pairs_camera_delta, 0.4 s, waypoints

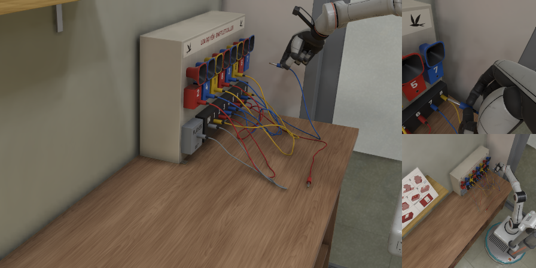R 295 -241 1877, -52 78 34, 9 -35 93, 0, tips 25 51 154, 26 78 157, 9 64 89, -14 61 80, -31 59 72. Base. Camera 684, 4 -93 -37

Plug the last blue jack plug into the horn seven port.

position x=-48 y=-4 z=+64 rotation rx=+0.5 ry=+13.4 rz=+4.9 thumb thumb_x=+2 thumb_y=+12 thumb_z=-6 index index_x=+3 index_y=-12 index_z=-7 middle middle_x=+0 middle_y=+0 middle_z=+0 ring ring_x=-1 ring_y=+0 ring_z=+0 little little_x=+1 little_y=+0 little_z=+0
